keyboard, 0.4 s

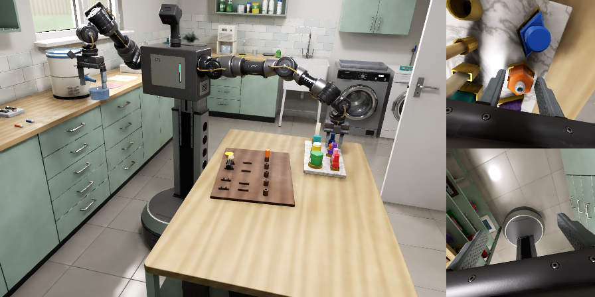R -554 342 1442, 0 100 0, -92 0 40, 110. L 553 613 1481, 0 100 0, 97 0 -23, 47. Base. Camera 665, 1 40 92, 100 -3 0

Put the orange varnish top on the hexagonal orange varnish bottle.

L> r39
